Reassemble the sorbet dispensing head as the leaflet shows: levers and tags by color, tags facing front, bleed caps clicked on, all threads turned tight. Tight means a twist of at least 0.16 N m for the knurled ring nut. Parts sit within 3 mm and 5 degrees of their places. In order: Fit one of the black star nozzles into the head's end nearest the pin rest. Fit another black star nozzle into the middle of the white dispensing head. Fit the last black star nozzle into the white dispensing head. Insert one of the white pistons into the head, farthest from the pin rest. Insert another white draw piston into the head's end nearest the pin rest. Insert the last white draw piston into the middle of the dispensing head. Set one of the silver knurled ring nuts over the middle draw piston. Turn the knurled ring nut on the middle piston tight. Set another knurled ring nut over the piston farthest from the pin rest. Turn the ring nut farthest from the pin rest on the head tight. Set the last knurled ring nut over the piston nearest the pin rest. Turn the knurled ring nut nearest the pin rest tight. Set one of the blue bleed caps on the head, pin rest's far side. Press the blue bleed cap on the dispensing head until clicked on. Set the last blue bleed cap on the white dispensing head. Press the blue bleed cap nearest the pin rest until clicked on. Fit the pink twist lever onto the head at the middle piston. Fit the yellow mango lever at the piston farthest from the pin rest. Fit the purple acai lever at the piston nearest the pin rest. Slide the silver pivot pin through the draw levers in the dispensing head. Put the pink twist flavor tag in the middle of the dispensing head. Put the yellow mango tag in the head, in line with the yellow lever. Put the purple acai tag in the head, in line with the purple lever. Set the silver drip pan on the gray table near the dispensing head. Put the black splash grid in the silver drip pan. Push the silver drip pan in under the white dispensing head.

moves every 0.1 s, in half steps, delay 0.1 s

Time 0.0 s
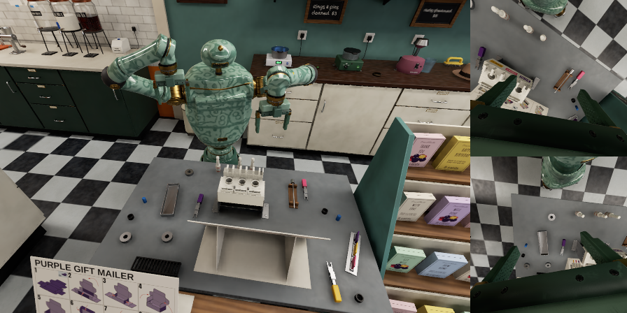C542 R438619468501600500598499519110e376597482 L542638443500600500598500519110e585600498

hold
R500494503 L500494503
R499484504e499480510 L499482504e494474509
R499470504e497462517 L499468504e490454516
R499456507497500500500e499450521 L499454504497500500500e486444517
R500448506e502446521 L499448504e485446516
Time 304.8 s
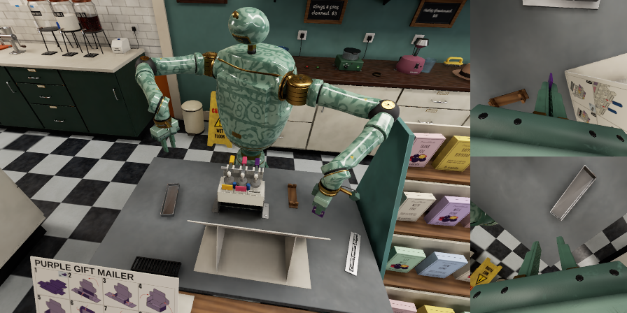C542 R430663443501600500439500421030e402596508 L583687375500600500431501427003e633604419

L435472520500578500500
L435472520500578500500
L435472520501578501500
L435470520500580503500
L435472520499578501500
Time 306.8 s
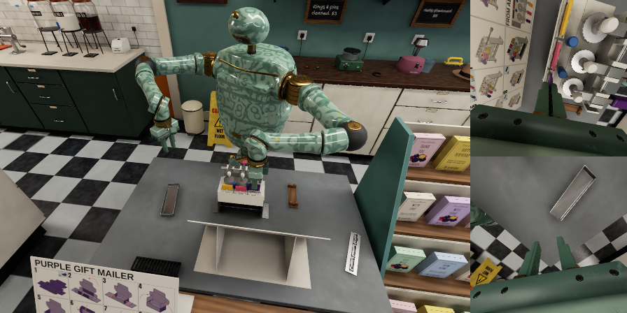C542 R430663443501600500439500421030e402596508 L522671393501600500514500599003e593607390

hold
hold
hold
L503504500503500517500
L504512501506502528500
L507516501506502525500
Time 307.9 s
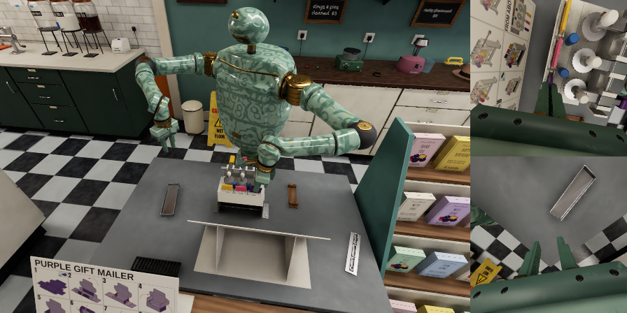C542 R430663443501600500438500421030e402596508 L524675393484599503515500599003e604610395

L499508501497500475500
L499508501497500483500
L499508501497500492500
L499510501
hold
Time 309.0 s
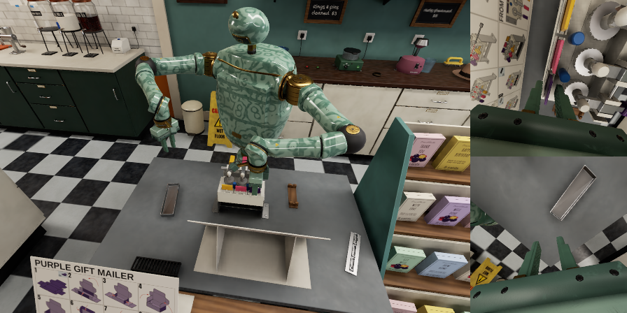C542 R430663443501600500439500421030e402596508 L523678393501600500515500599024e594610390

hold
L499480501
L500448500
L501424501e504458499
L501418501
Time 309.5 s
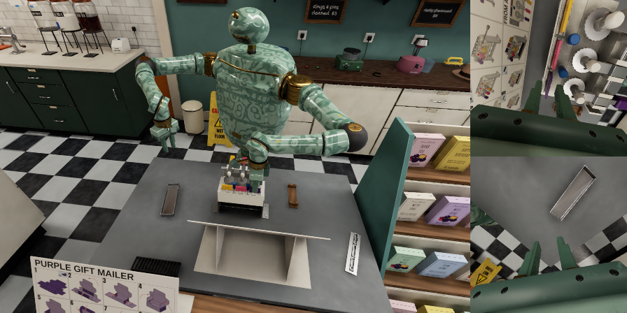C542 R430663443501600500439500421030e402596508 L523671393500600500514500599024e595609390

L501436501
L500468500
hold
hold
hold
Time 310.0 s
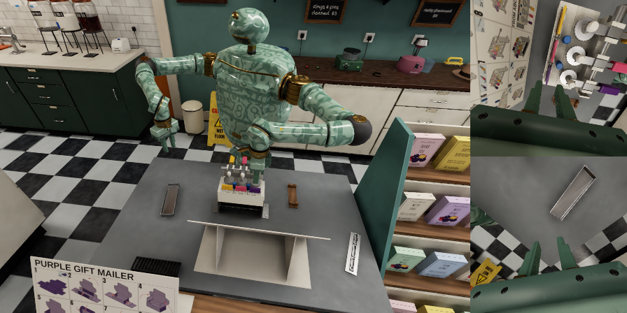C542 R430663443501600500439500421030e402596508 L523661393500600500514500599024e595602390

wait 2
B500494500
B501484500
B502472500
B503462500
B504454501
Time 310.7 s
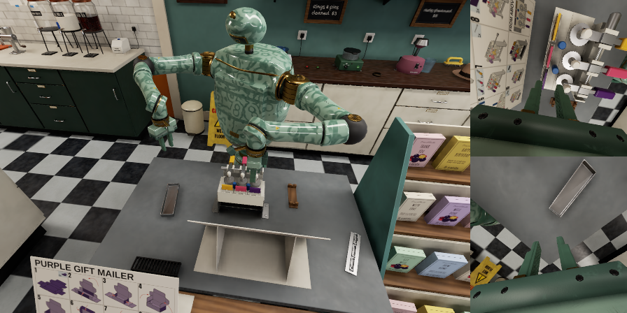C542 R425663447500600500439500421030e397596512 L519661396500600501514499599024e590602394

B504448501
B504443501
B505441501
B505442500
B504444500
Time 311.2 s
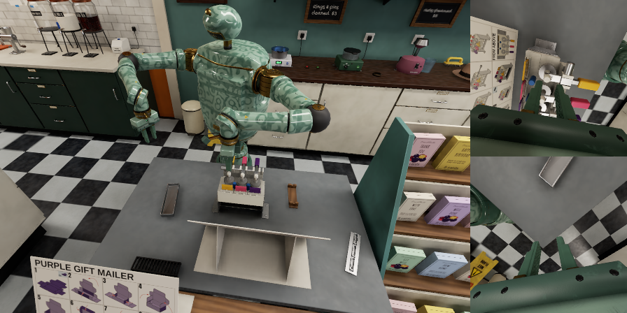C542 R401663462501600500439500421030e374596527 L495661412500600500514500599024e567602410

B504449500
B503456501
B502466501
B502477500
B501488500
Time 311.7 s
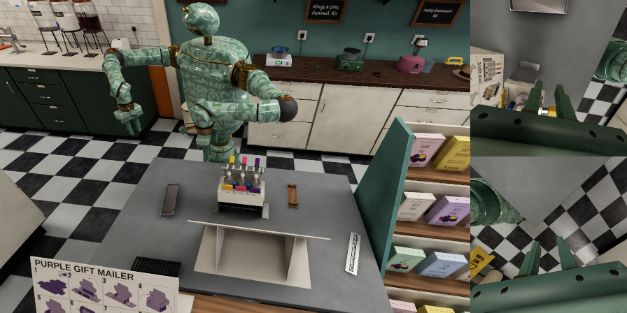C542 R380663477501600500439501421030e352596541 L473660427501600500514500599024e546602424

hold
hold
hold
hold
L499500501500498500500
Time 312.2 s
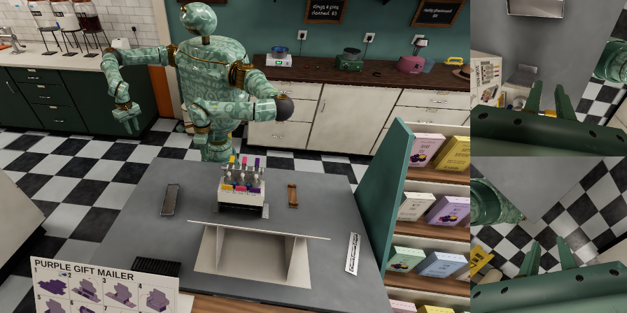C542 R378663478501600500439500421030e350596543 L472661428500600500514499599024e544602426

L496504501501486499500
L493508501500470497503
L486514503501450496500
L480520506503434494500
L477522506503426494500
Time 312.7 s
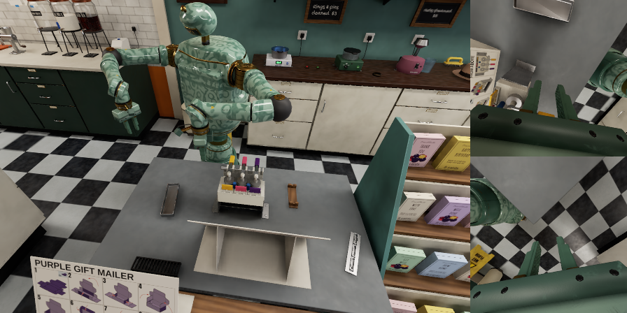C542 R378663478501600500439500421030e350596543 L470662428502600501492499600027e541602425

L477522506503424494500
L477522506503422494500
L476524507503420494505
L475522506503422494500
L475522506504422496507e473494496
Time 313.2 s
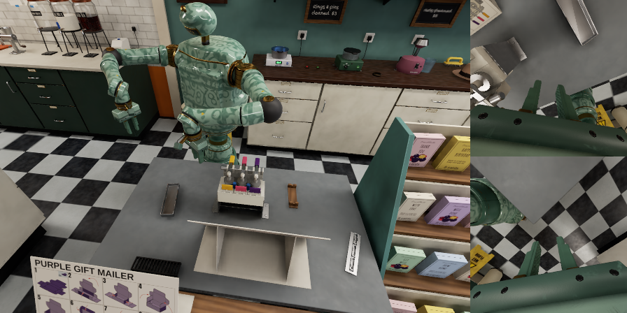C542 R378663478501600500439500421030e350596543 L463669430505600507429499570032e532602423

L475522506506422497500
L475522506506422500508
L473524507507422501500
L473522504507422501507
L473522504507422501500
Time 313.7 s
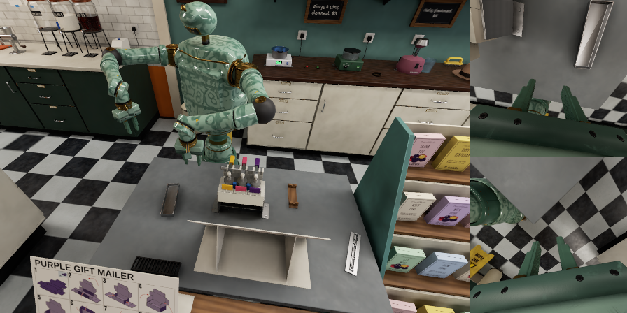C542 R378663478501600500439500421030e350596543 L456675431499599514400498505047e527603422

L472522506506422500507
L473522504506422500500
L472522503506422503506e493502499
L472522503506420506500e493502499
L472522503503422506506
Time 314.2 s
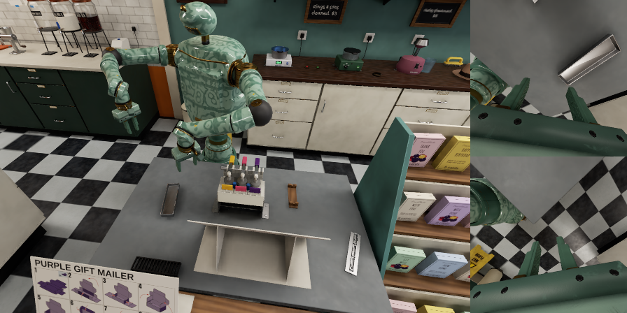C542 R378663478501600500439500421030e350596543 L449682432487598514422499437067e524605422

L473522502503422506500
L475522500503422506506
L473522499501420507500
L473522499501420507505
L475524500501422507500
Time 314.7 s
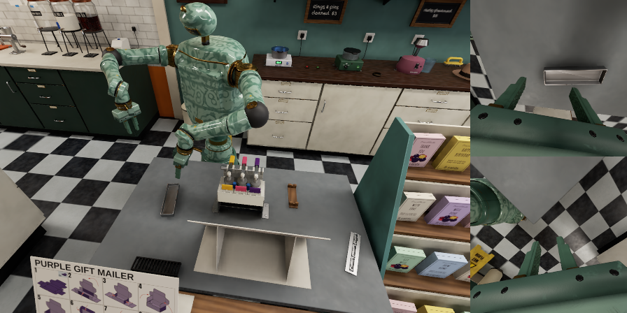C542 R378663478501600500439500421030e350596543 L441688432475597502484498401079e521607421

L476524499501422507500
L476522499500422506500
L477522497497420506500
L477522497496420504500
L479522499494420503503
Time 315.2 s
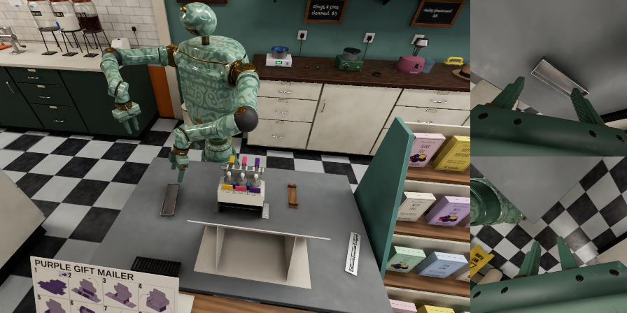C542 R378663478501600500439500421030e350596543 L434695431475595483553499416084e511612422

L482522499494420503500e432516515
L483522500493422504500e432516517
L483522500493424504500e431518522
L484522502494426503500e438518523
L487514501496442504500e452512520
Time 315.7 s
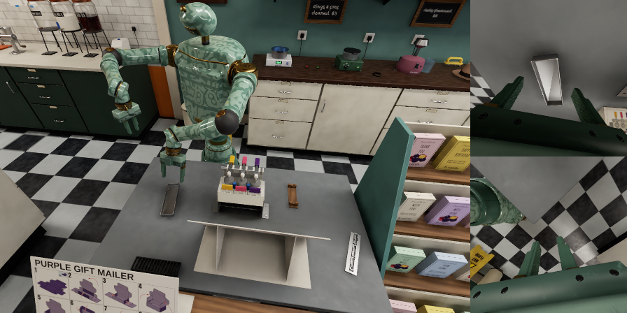C542 R378663478501600500439500421030e350596543 L429701431491593464596498472087e494617426

L492510503497460503500
L496506501499480501500
hold
hold
L503498500500500500500
